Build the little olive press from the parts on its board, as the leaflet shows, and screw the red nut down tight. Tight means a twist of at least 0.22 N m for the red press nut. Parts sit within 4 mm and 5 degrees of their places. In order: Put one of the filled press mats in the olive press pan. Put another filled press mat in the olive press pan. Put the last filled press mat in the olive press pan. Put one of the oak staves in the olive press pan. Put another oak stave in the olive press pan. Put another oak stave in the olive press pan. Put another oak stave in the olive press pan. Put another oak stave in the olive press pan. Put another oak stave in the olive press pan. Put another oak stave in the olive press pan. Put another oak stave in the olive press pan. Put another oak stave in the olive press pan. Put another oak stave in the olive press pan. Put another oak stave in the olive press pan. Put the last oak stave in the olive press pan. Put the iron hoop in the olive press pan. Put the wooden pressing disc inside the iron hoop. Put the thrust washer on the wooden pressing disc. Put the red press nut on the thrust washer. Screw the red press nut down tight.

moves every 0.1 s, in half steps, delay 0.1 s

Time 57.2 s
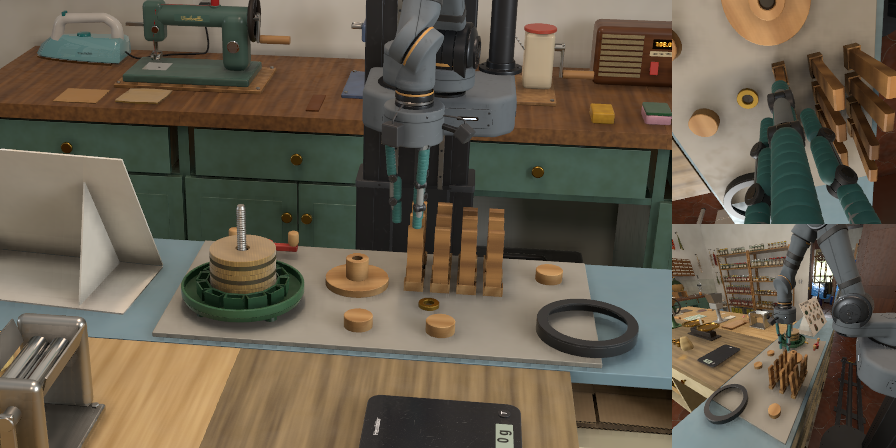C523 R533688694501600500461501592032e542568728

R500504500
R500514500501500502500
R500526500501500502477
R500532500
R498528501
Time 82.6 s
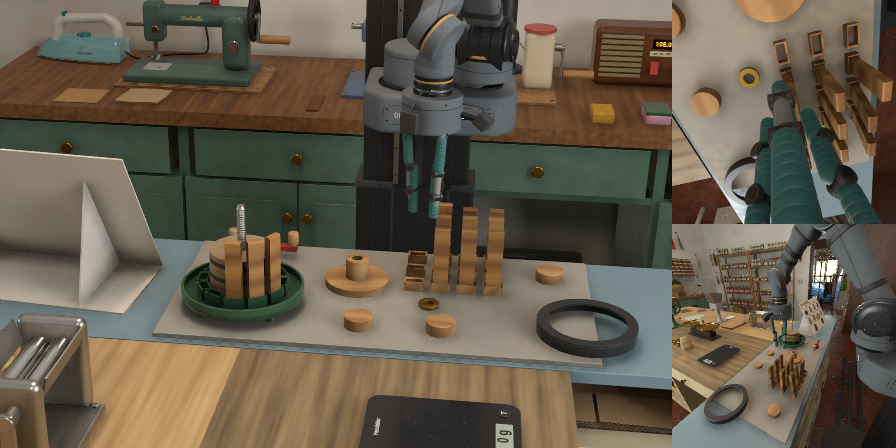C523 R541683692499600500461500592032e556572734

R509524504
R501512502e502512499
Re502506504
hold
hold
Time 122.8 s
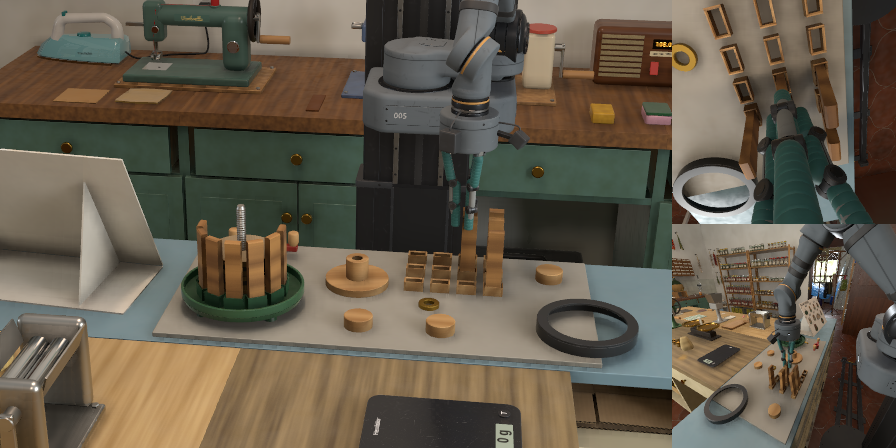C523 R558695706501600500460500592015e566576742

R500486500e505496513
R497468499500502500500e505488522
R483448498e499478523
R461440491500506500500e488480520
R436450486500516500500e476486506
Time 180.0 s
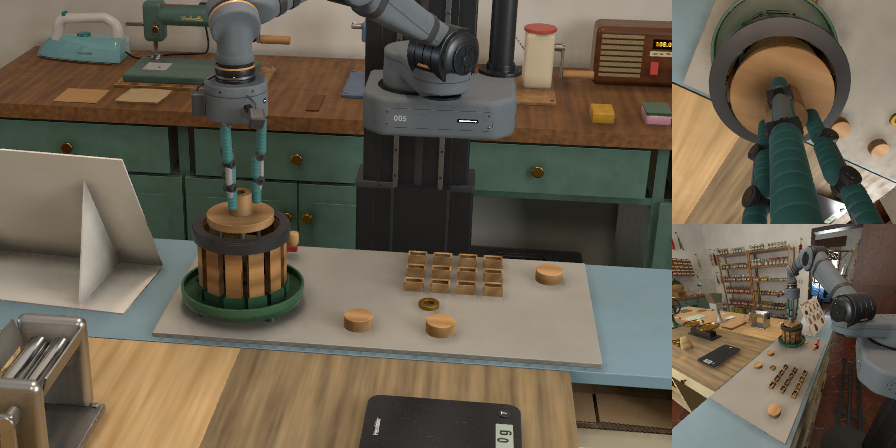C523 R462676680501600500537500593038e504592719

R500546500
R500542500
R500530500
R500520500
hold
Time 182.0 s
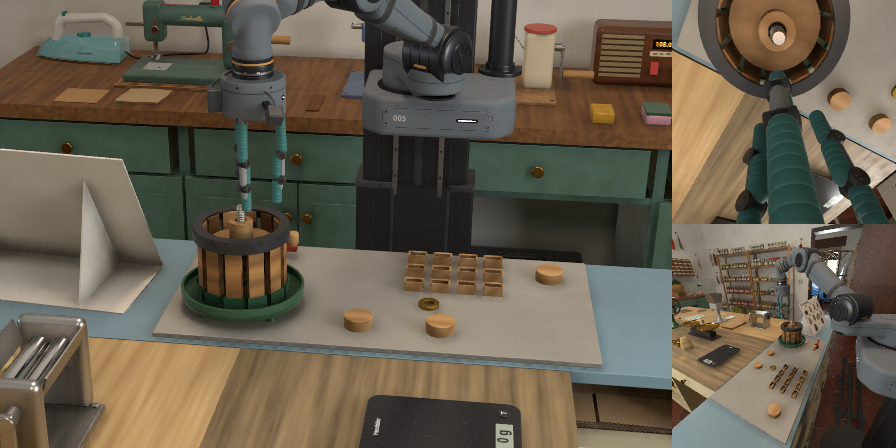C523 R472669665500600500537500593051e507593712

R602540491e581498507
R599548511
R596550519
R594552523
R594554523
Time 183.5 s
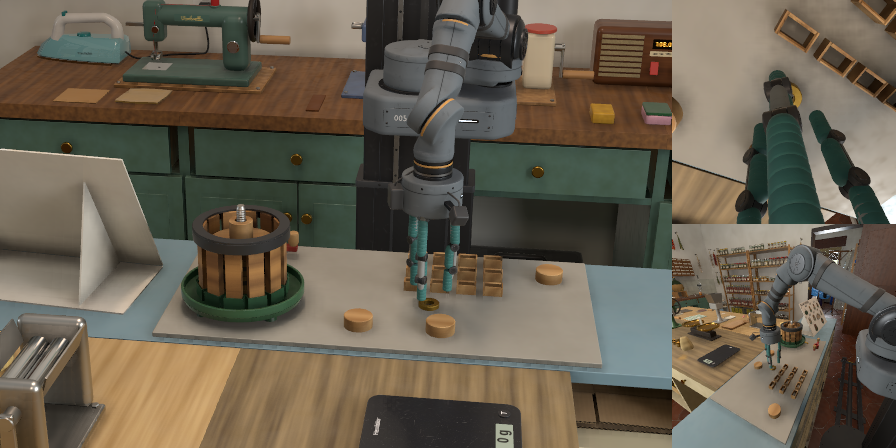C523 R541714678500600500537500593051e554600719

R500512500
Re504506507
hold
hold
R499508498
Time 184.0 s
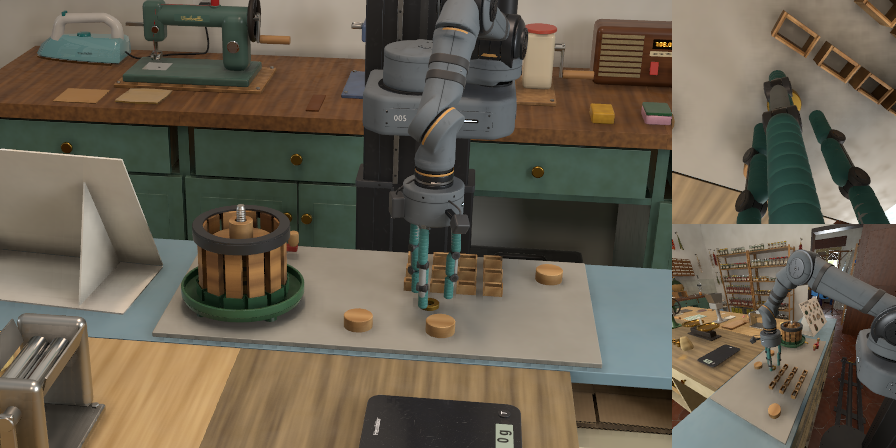C523 R541716678500600500537500593051e554603718

R499514498501500502475
R500516500
R500514500
R500508500
hold
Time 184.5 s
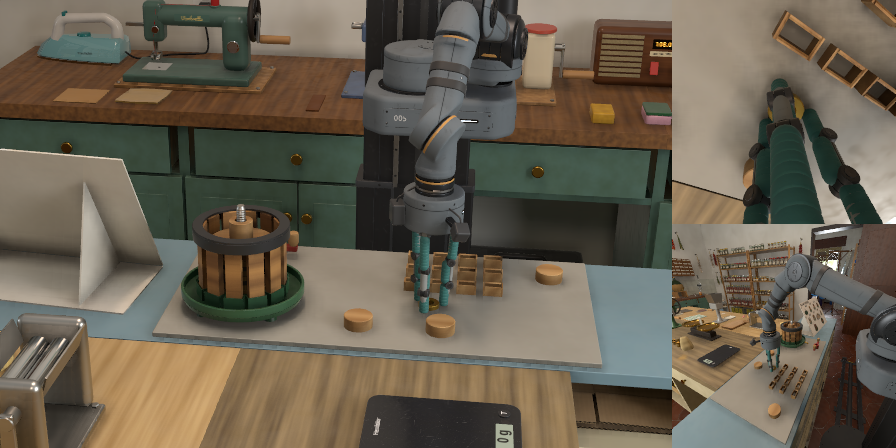C523 R541719677500600500537500593035e554605717

hold
hold
hold
R500500500
R500488500
R496470500
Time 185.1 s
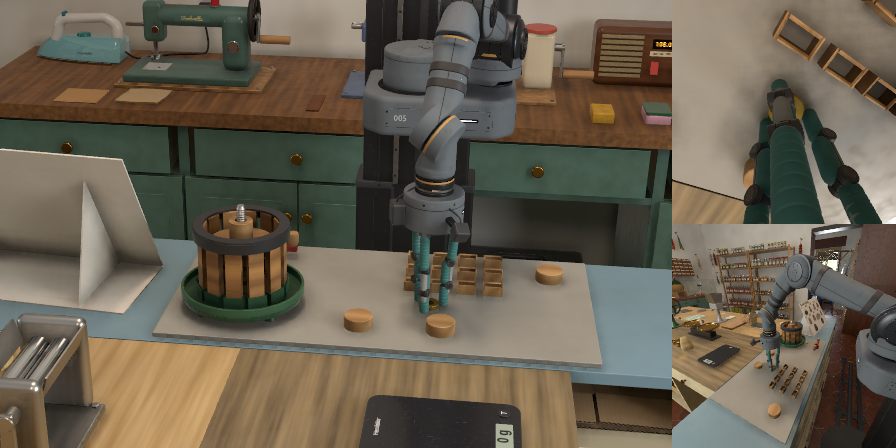C523 R541719677499600500537500593034e554605717

R478448501
R456432503500498500500
R436430502499496498500
R425434504502494499500
R418440503502492499500e457478509
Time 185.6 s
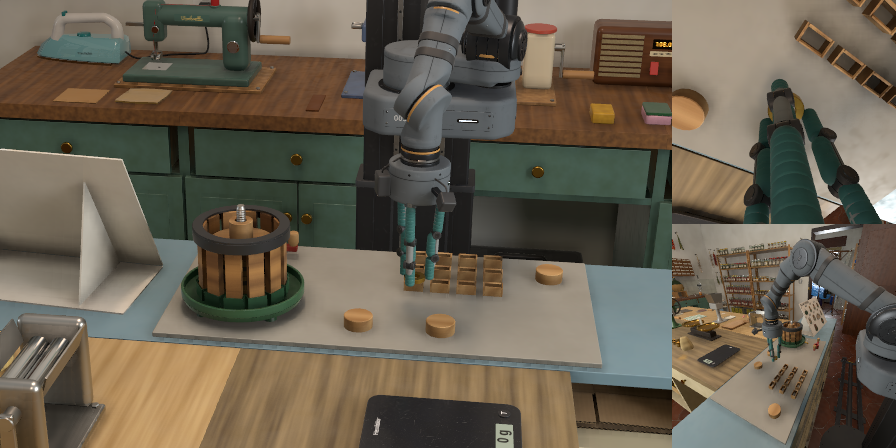C523 R533705678499600499536501593034e550596721

R415444502500492500500
R412446506500492500500
R412446504500492500500
R413448503500492500500
R412450501501490502500
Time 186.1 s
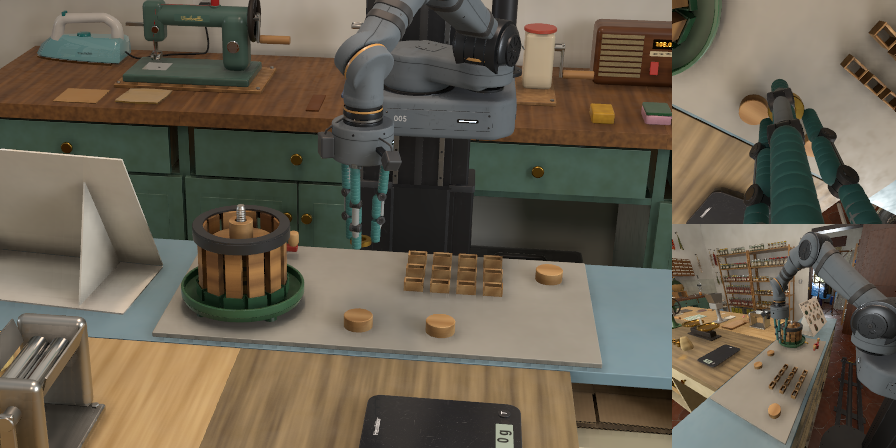C523 R509689679500600499529501596034e538590723

R412452504501490502500
R410452505500492500500
R409454503499492498500
R407458504500492500500
R409466503
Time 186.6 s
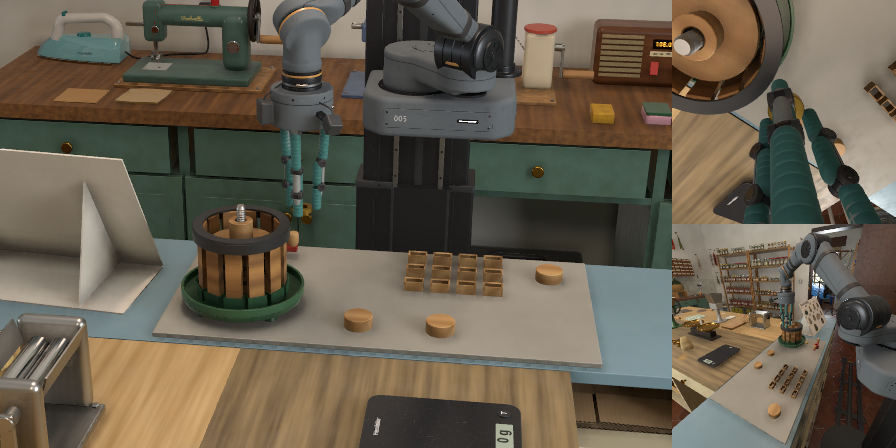C523 R485676680500600500520500598034e522587722

R413474503500498500500
R425490504
R440506502e457522496
R467516502e478524496
R489518501e496514500
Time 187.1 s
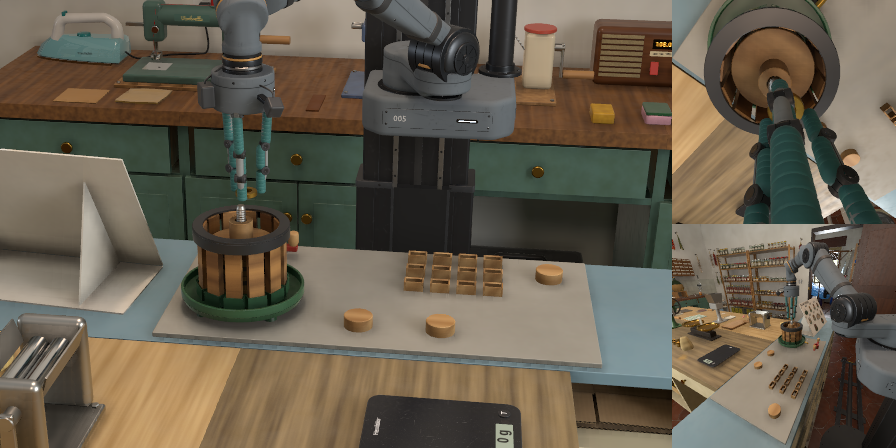C523 R463671680500600500517500598034e506591719

hold
R502502499
hold
hold
R500504500500498500500
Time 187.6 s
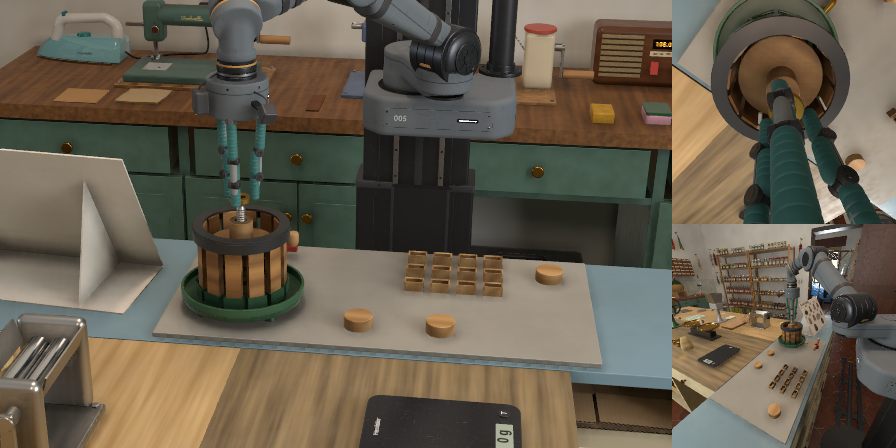C523 R462673680500600500518500598034e505593719

R502508499
R502514499
R502520499
R500528500
R500532500
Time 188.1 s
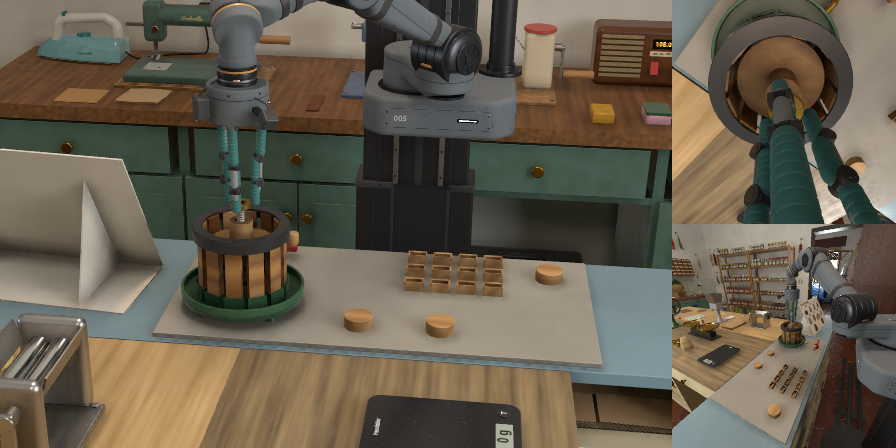C523 R462676680500600500517500599034e505594719

R498526501498500501500
R500516500
hold
hold
hold
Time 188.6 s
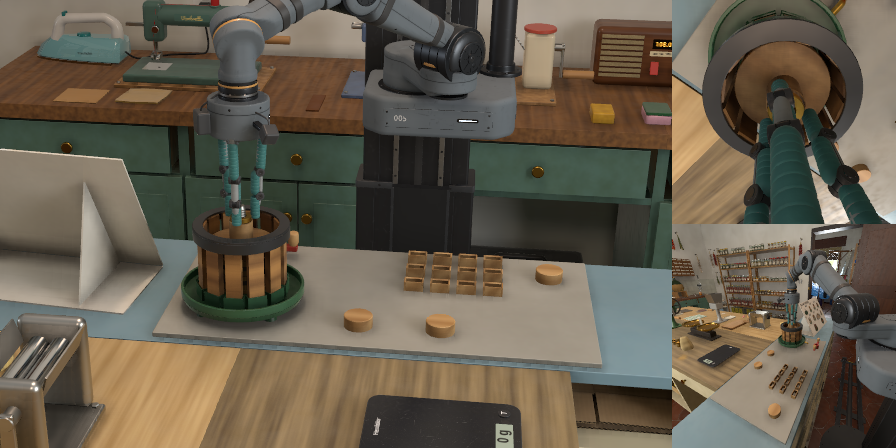C523 R462681680499600499517501599034e505596718

R500502500499500498515
R500502500499500498513
hold
R500496500
R500482500
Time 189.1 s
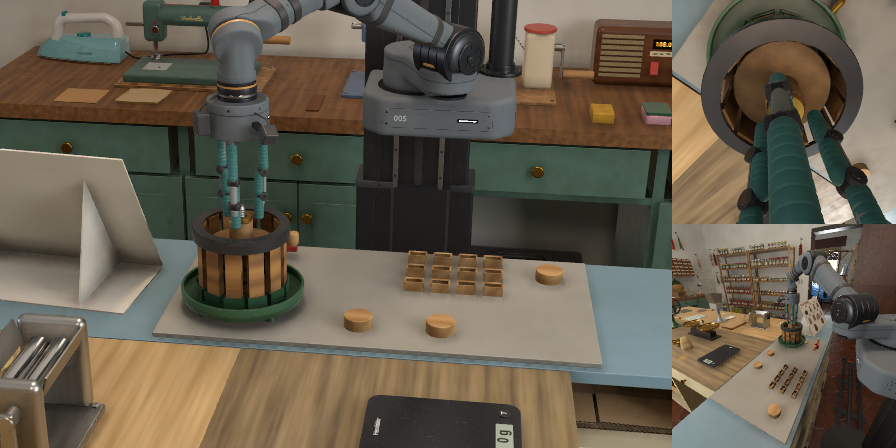C523 R462682680500600499517501599047e505596718

R499468503
R500454513
R502448529500500500506
R506464558
R511488585502498499500
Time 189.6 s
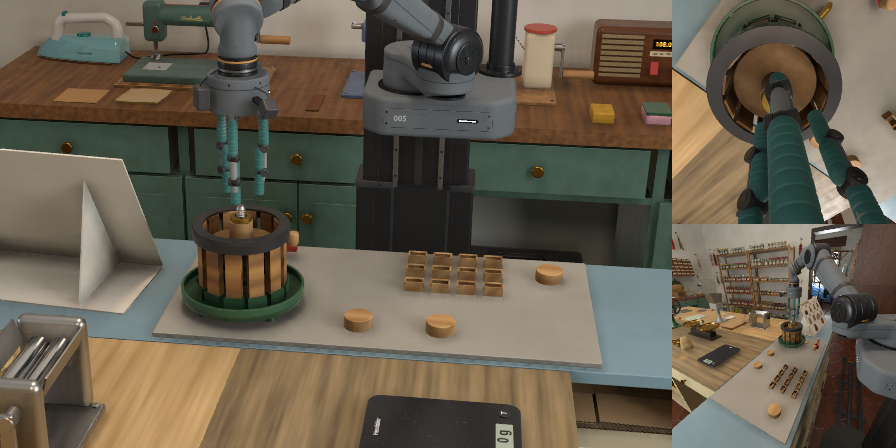C523 R462671685500600499517501599050e506591721

R512512595
R510528596502498499500
R510542592
R510552587502496499500
R511562580
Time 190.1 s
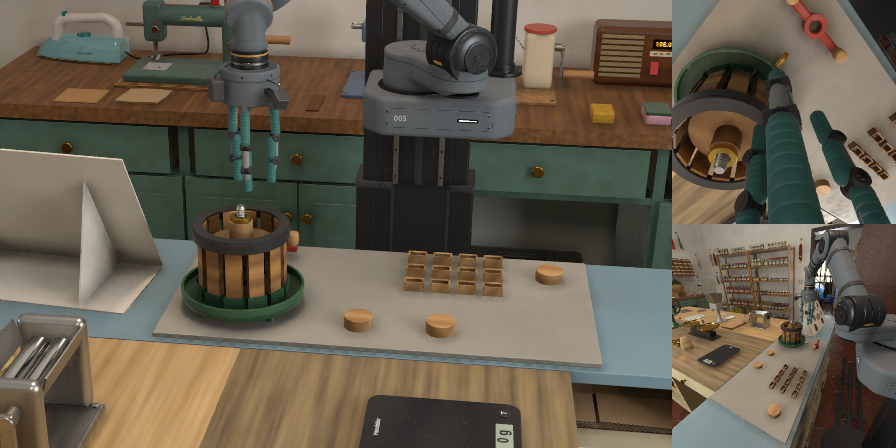C523 R465678710500600499515501599053e512584736

R511570571
R509576559504498500500e491528521
R506580549
R504572534
R502558521500500500500
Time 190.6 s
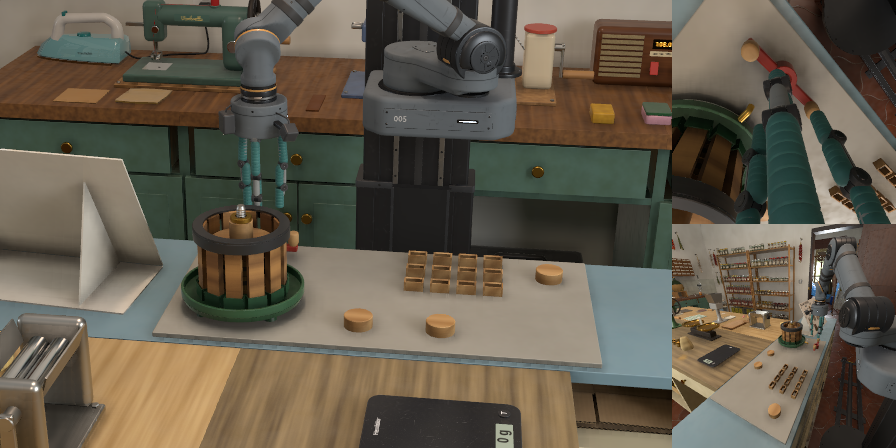C523 R467698727501600500513500599053e510589744

R501540511
R501526502
R502512499
hold
hold
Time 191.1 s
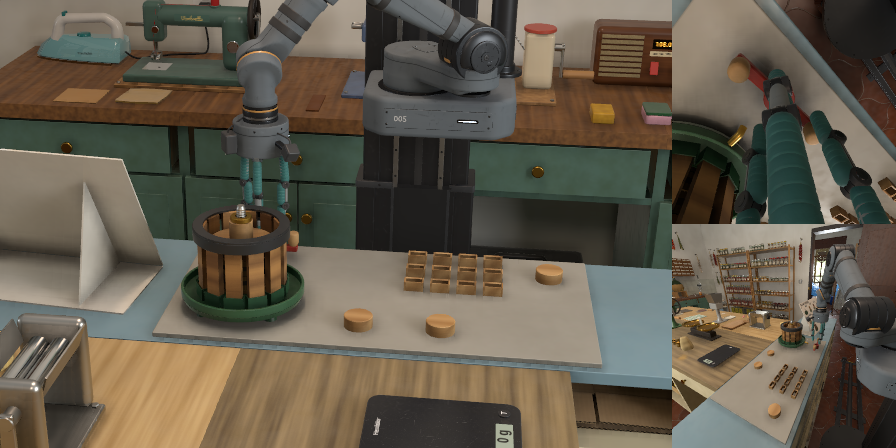C523 R468706729501600500513500599053e507594744

hold
R499510498
R500522496
R499536494499500503500
R501546493499500503473
R503540496
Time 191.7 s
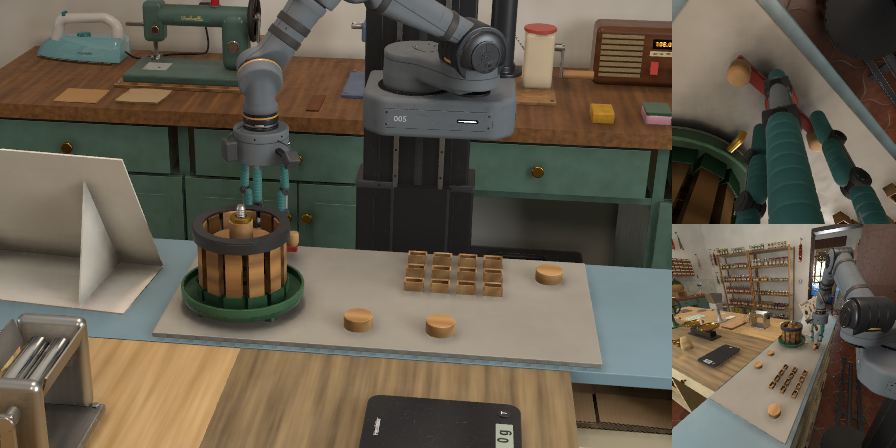C523 R467711728500600500512500599053e506596743

R499526498
hold
R500502500
hold
hold
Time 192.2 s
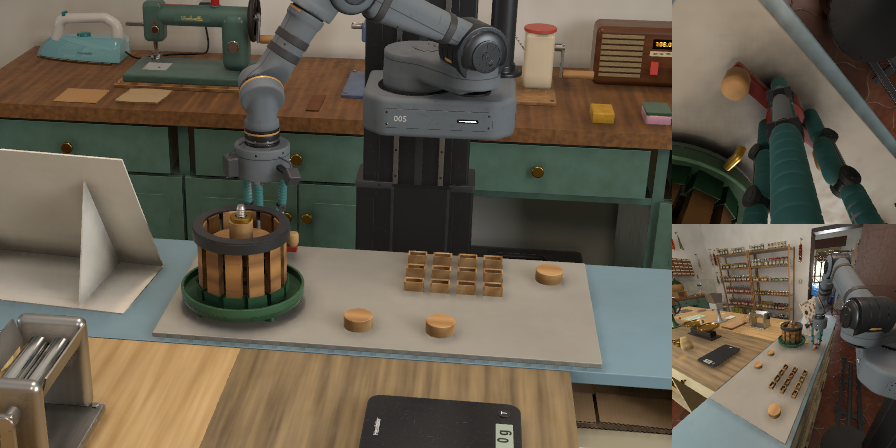C523 R467717727500600500512500599037e504600742

hold
R500498500
R500486500
R499468498
R500440491500498500500
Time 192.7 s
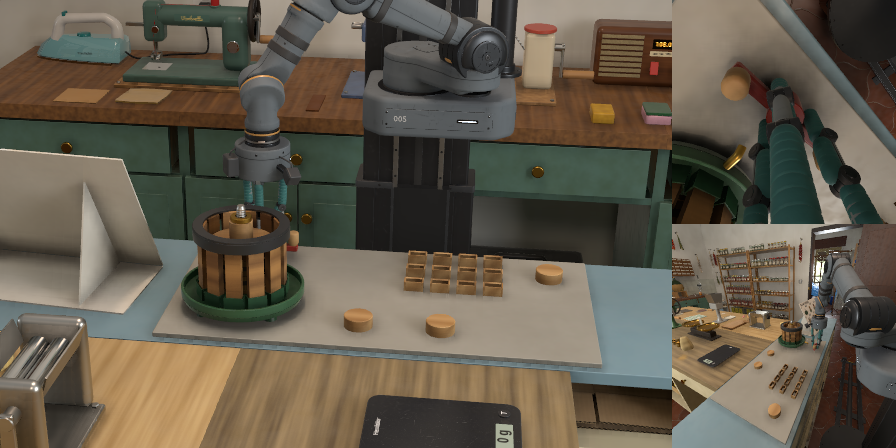C523 R467716727500600500512500599036e504600742

R497416481500494500500
R497404470500488500500
R496404462502484499500e526466489
R494408454502482499500e524472485
R494412446500480500500
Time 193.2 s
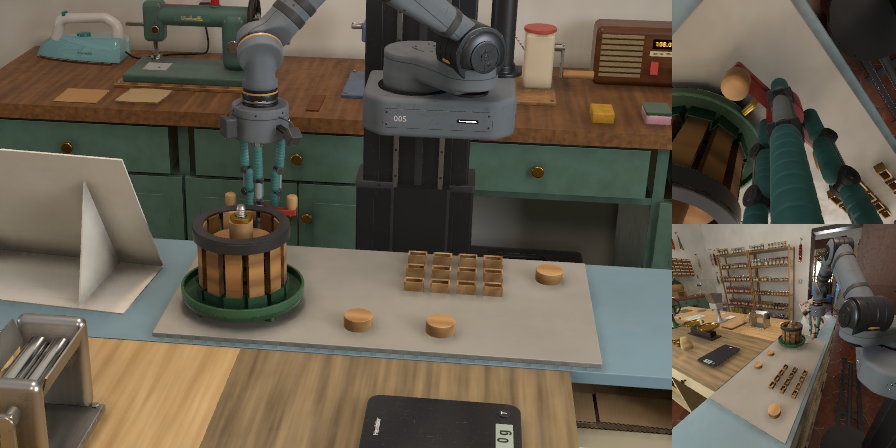C523 R467695721500600500504500600036e511588741

R491420437499478498500
R491428428499478498500
R489440420500480500500
R488450413498480501500
R488462409498484501500
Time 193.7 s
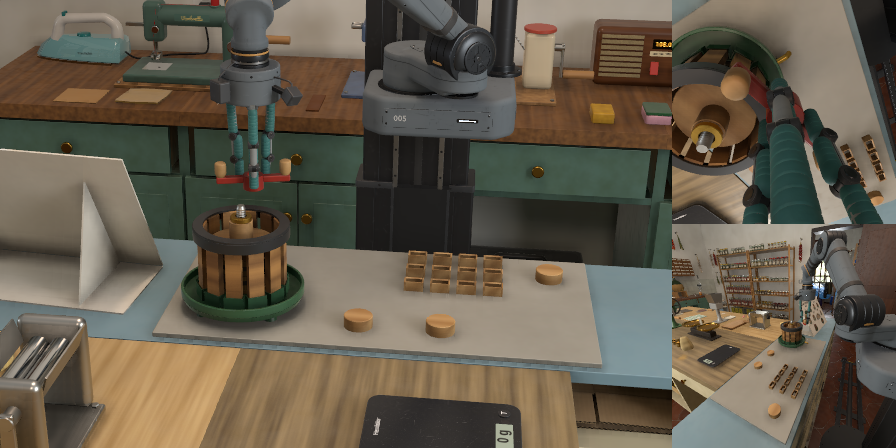C523 R465674703500600501485499599036e512584733

R486474410498488501500
R489494424
R491512441
R497518468
R499516489
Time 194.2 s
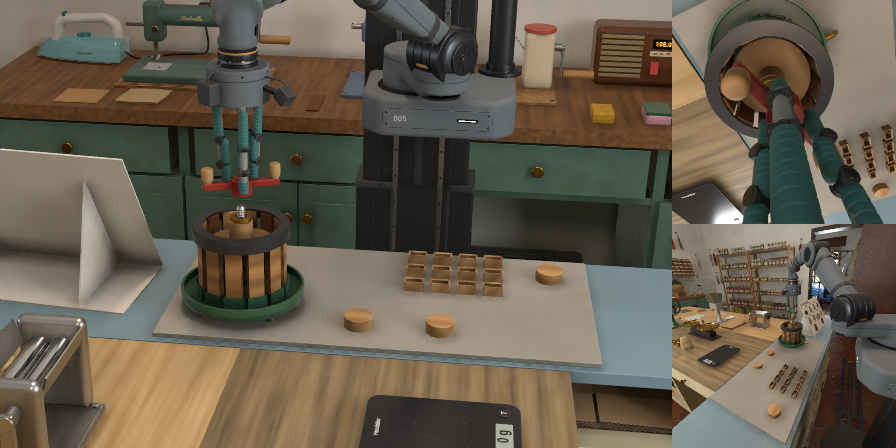C523 R462669682500600501475499597036e505589720

R500510500
hold
hold
R500498500500498500500
hold
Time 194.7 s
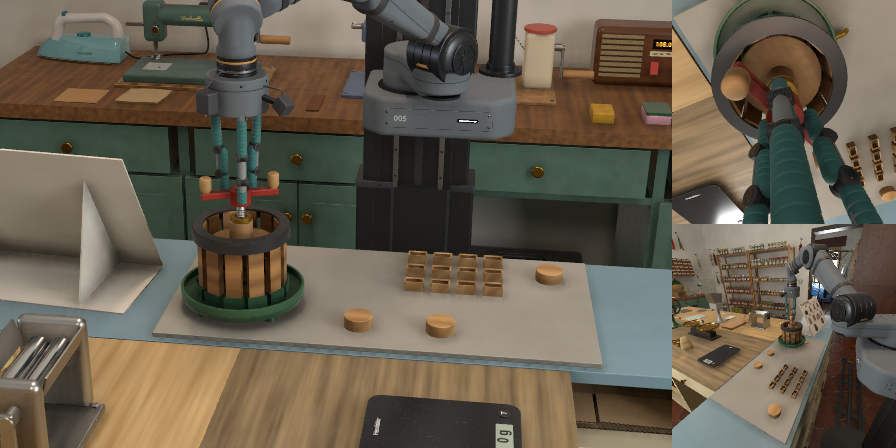C523 R462672680500600500476500597036e505591719

hold
R501498502
R501500502499502498500
R502502504
R501504502
R502504499
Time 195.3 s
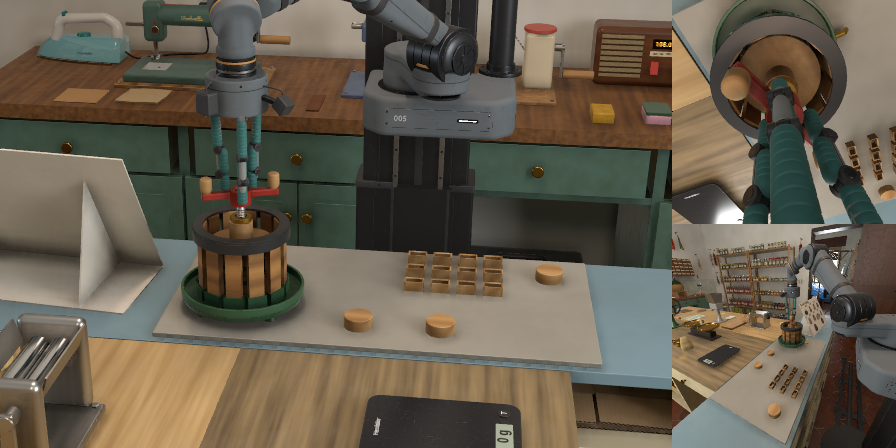C523 R462672681500600500476500597036e505591720

R502504499
R500504500
R499504503
R501498502
hold
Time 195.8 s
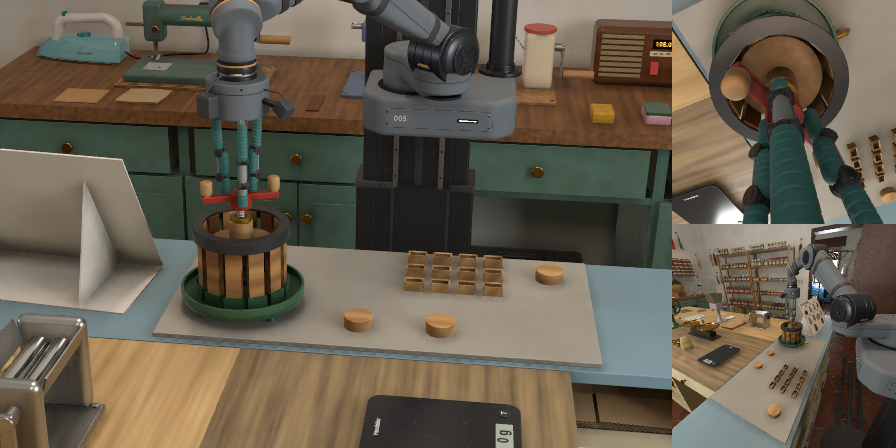C523 R462673681500600499475501597036e505591719

hold
hold
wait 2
R501498502500516500500
R501500502499554498500
R501500502499584498500
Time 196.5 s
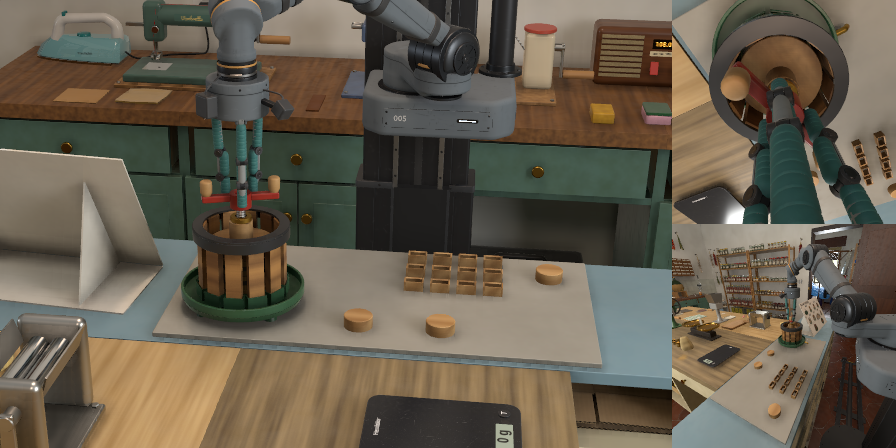C523 R462673681500600499486501599036e505591720

R501502502499594498500
R501502502501596497500
R501502502501598497500
R501502502499598498500
R501502502499598498500
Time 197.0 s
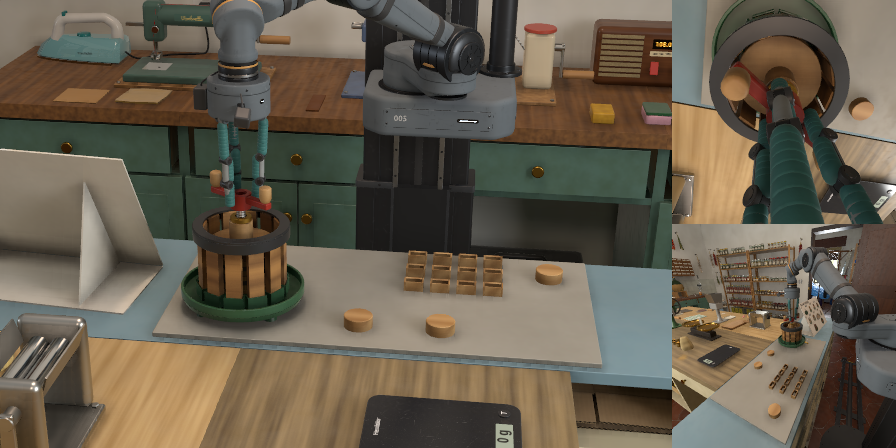C523 R462674681500600500570501572036e506594719

R501500502499598498500
R501500502499596498500
R499500503498598496500
R499500503498598496500
R499500503499598498500
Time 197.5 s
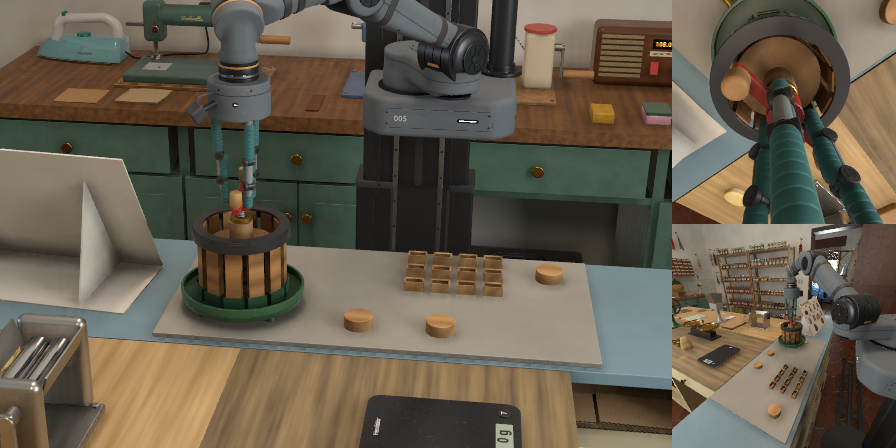C523 R462674680500600500599500487036e506596719

R499500503499588498500
R499500503499552498500
hold
hold
R500500504499500498514
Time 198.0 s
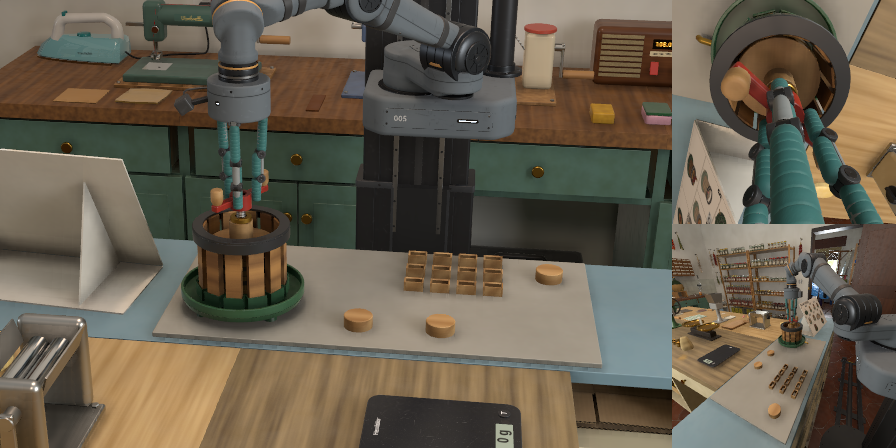C523 R462674680500600500580500440036e506599719

R500500504499500498512
hold
R500498500
R501496497
R501484497
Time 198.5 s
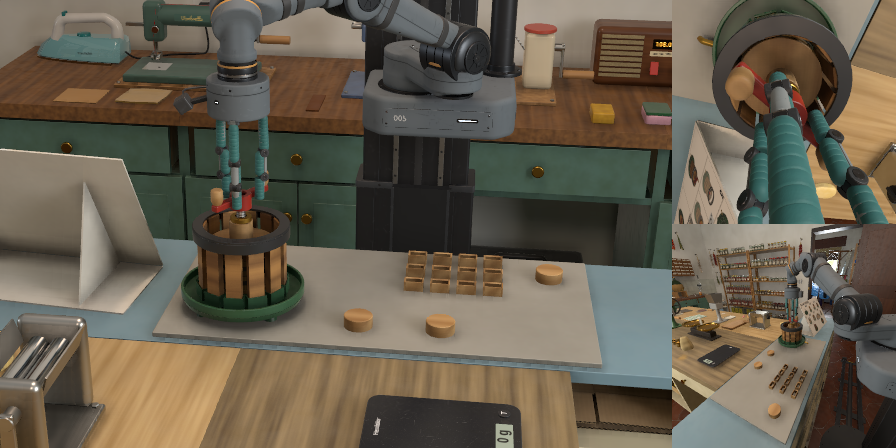C523 R462673681500600499580499440048e506598719

R501470502500498500486
R511458508
R523456517
R532466540
R534480556
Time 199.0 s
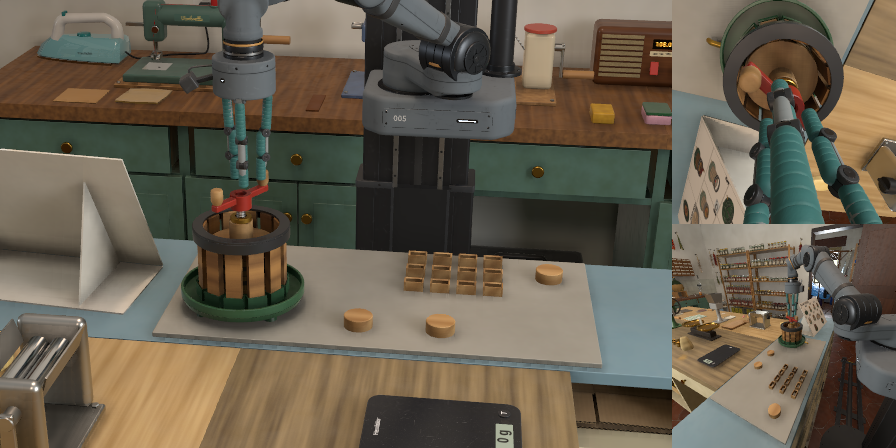C523 R465664683500600499580499441034e509593721

R525504548
R514526527501500497500
R505534509
R500528500
R500514500
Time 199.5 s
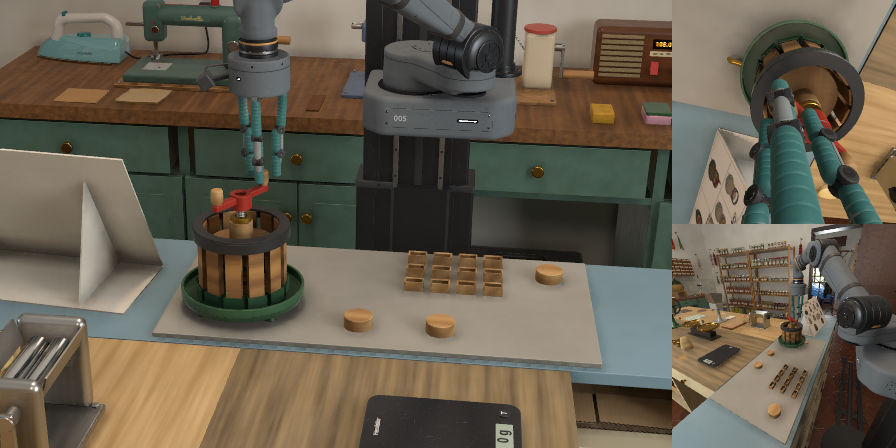C523 R470668692501600499580498440034e515590728

hold
hold
R500500500500500500482
hold
hold
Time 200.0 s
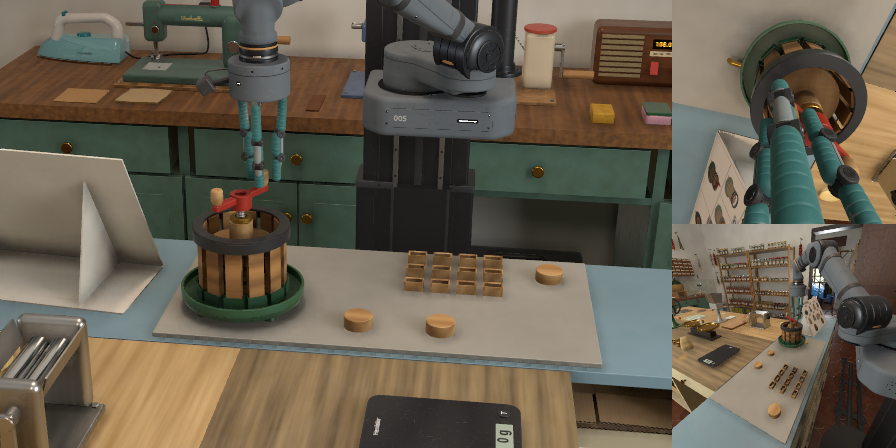C523 R470669692501600499580499440032e515590728

hold
hold
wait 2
R501500502500500500495
hold
hold
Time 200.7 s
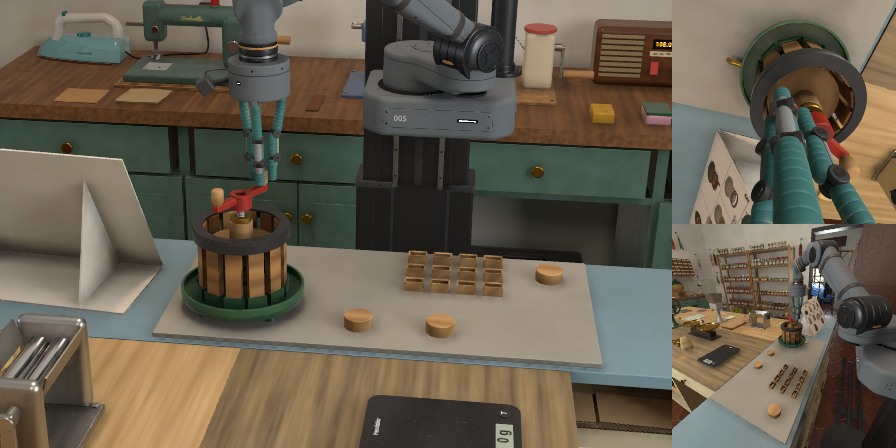C523 R470669692501600499580499440020e515590728

hold
hold
R510500490503500501500
R522498477
R532500458
R530500441500500500506
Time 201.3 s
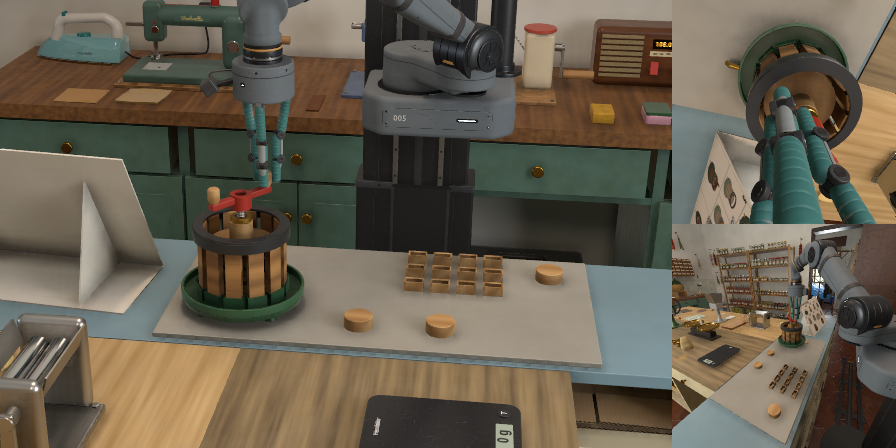C523 R473669689501600501580500440020e516591727

R516500428498500501504e499524460
R497500422
R474502430
R456502435
R439504453
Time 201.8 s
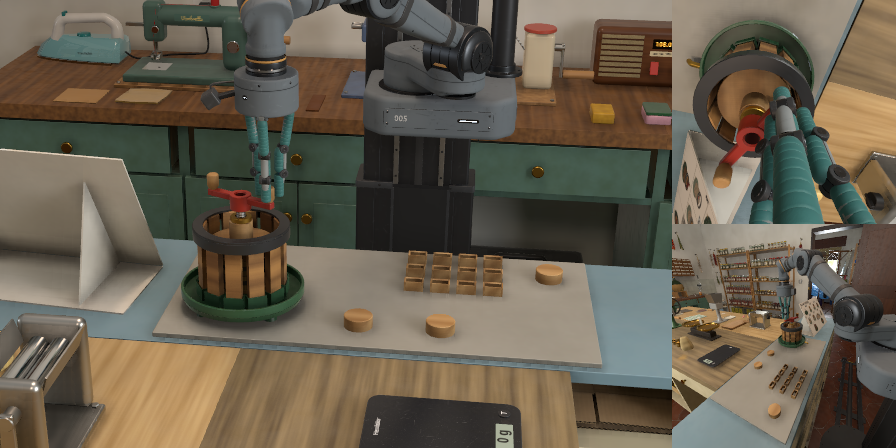C523 R473669672500600502580501439020e513597715

R428504470
R422504494
R422504514
R429504537
R443504555
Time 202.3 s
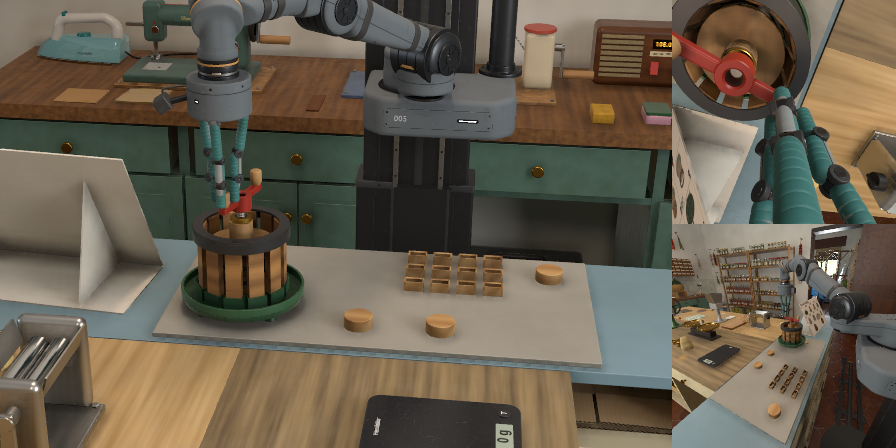C523 R455669668501600500580499440020e495602710

R462504570
R482504577503498501506
R507502578503498501504
R528502574
R549502558
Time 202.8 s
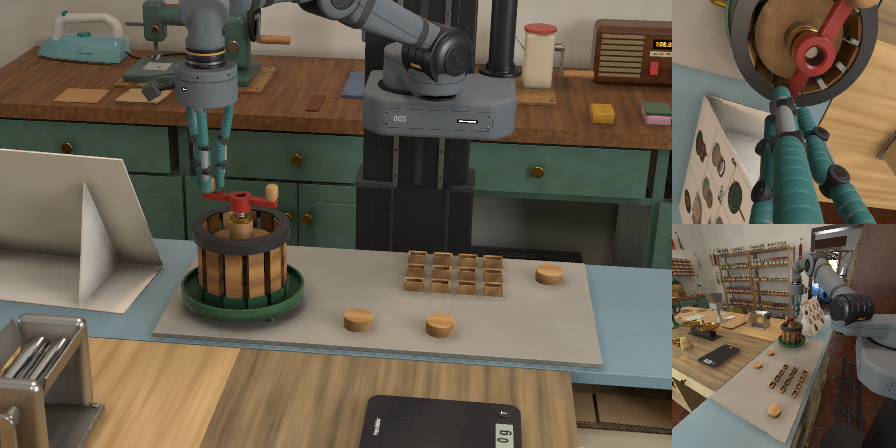C523 R449670686499600499580501440020e496598720

R562502544503500496506e557480531
R573500522504500498504e562488519
R578500502e559488509
R574500477e552490495
R566500458e537496480
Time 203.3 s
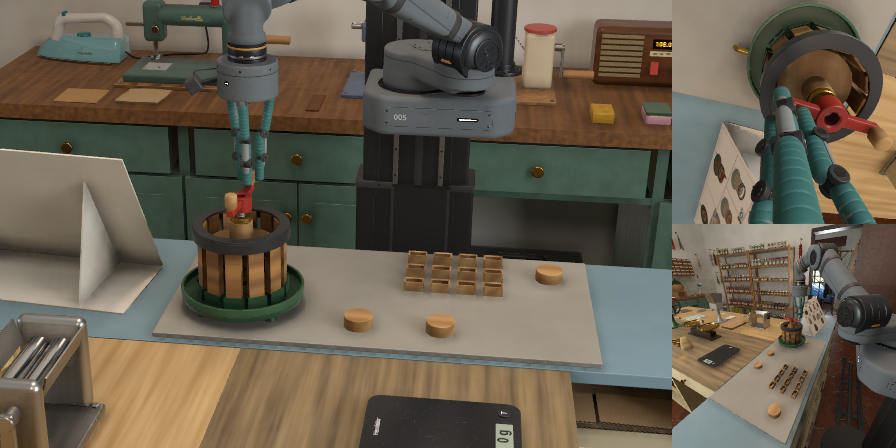C523 R467670693499600500580501440020e512592728

R551502439501498497506
R533502426497498499504
R509502423499498498506
R487502423499500498504
R465502430
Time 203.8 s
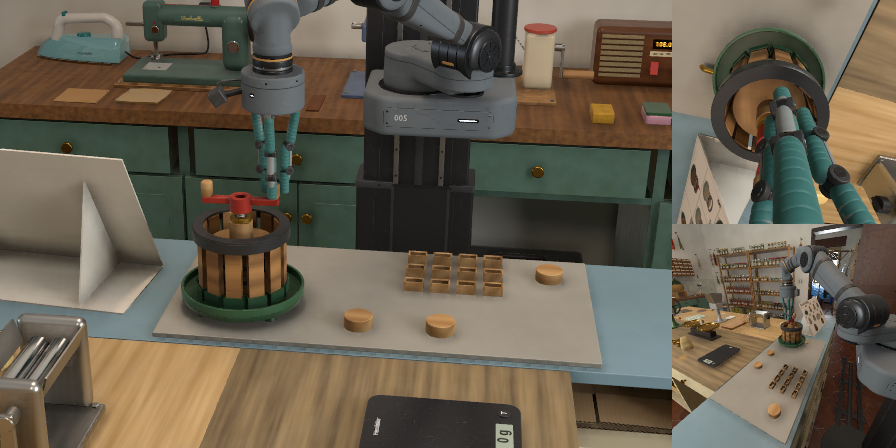C523 R476670677500600502580501440020e517594719

R449504443
R435504462496498502506
R423504479497498499504
R420504502
R422504523
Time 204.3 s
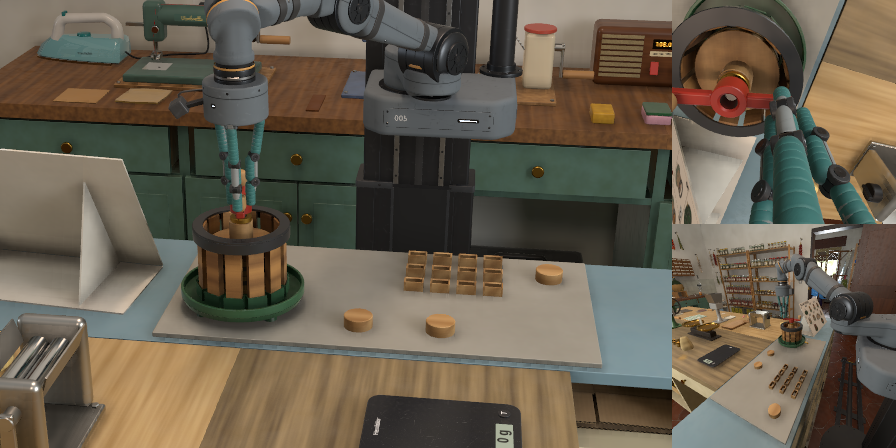C523 R461670666501600501580500440020e500602709

R434504546
R451504562
R470504577
R492502583
R518502577
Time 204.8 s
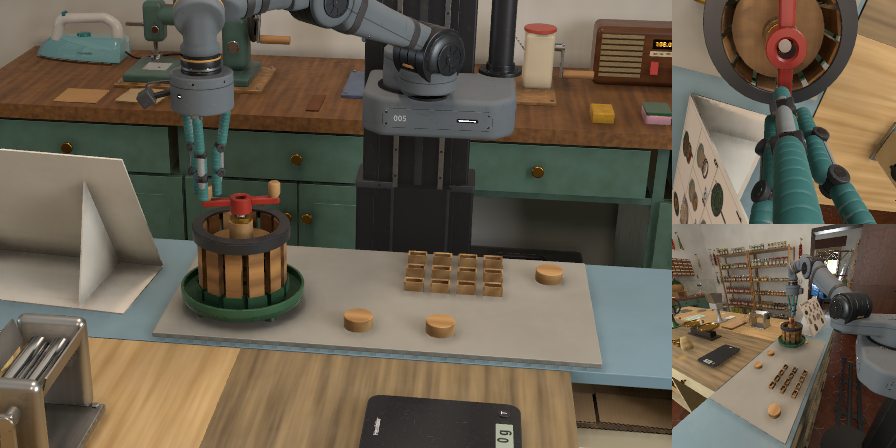C523 R448670680500600499580500440020e493600716

R538502568e548476540
R555502552e559478534
R568502534e562478528
R575500513504500498506e563482516
R577500491
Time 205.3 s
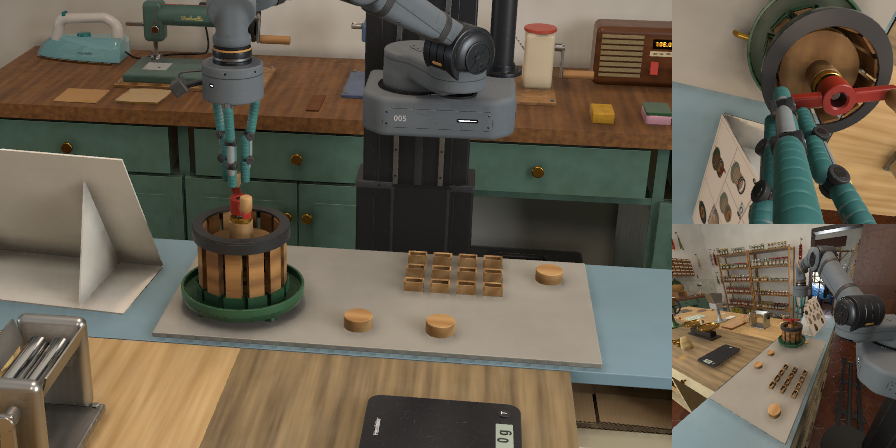C523 R460671694499600500580500440020e507593727

R569500468501498497504
R557500449
R541500433500500500506
R524502422498500501504
R499502421
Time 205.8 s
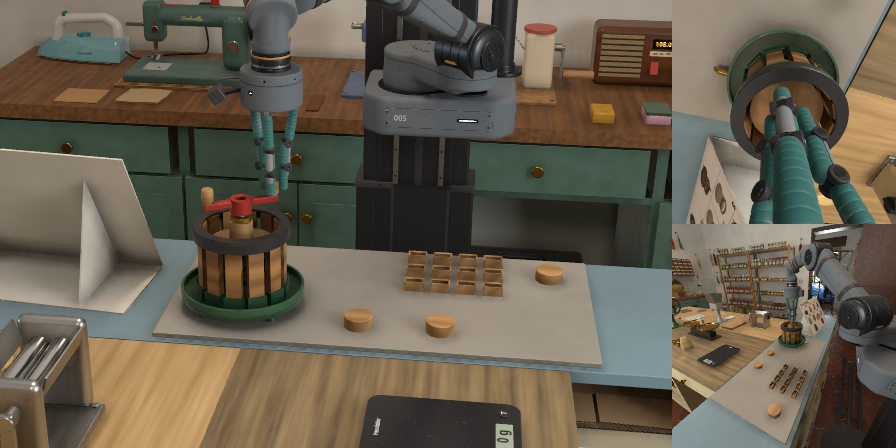C523 R476671683499600501580501439020e518593724

R477502426
R457502437
R441504448497498499500
R427504469
R421504488
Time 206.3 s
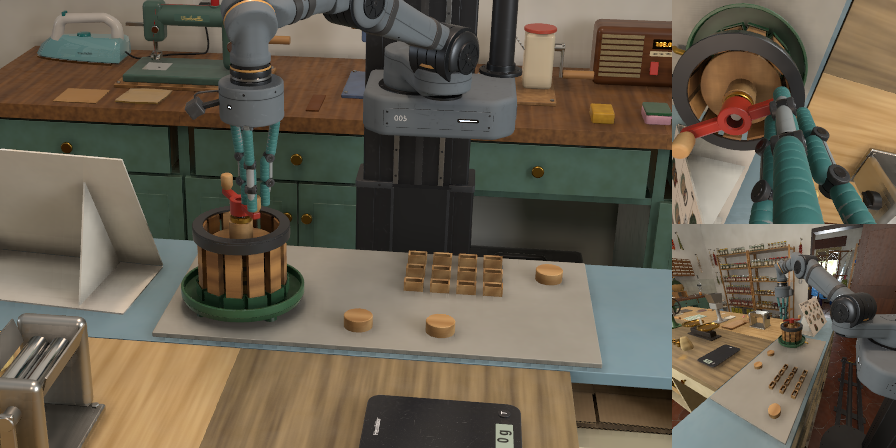C523 R467671667500600503580501440020e506600710

R421504513
R427504534
R441504556
R458504570500500500506
R482504577501500502504
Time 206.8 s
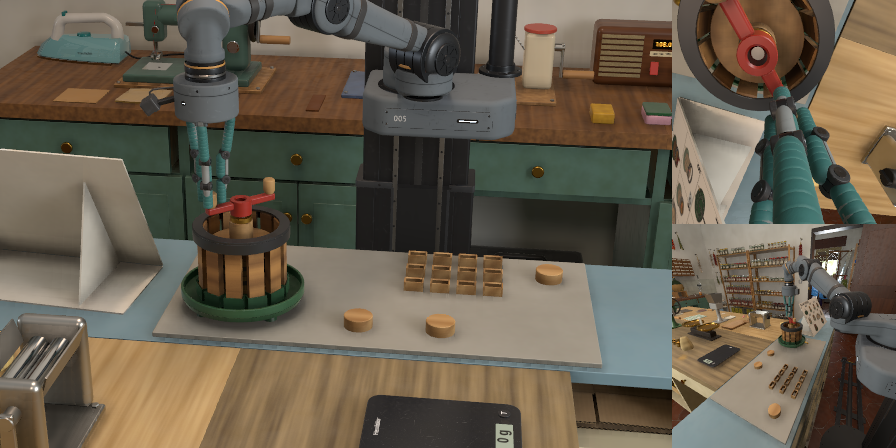C523 R450671674500600500580499440020e493602712

R504504580
R528502574
R547502563e550478535
R562502544e559480530
R572500525e563480521
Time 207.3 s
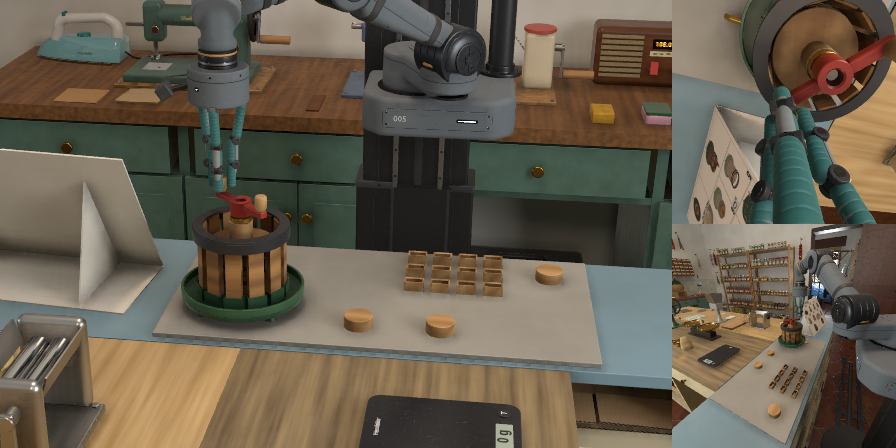C523 R454672692499600499580500440020e501595725

R572500503
R563500487
R548500479500498496500
R532500479
R518500486
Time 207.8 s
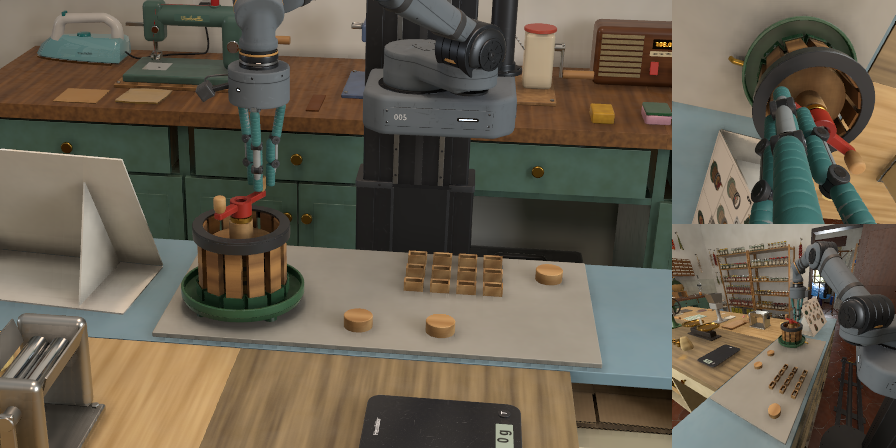C523 R470672692500600501580501440020e515592728

hold
hold
hold
R510500488
R518500479
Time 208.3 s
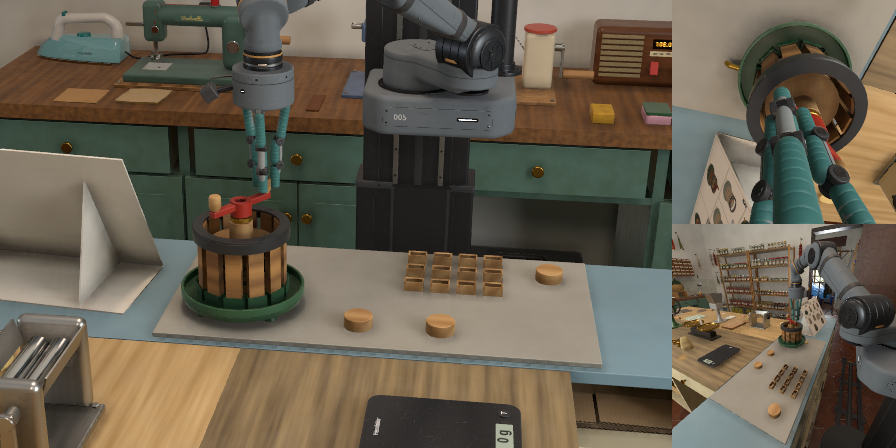C523 R472672690500600500580500440019e516592727

R522502461
R521502446
R509502436
R497502429
R477502431
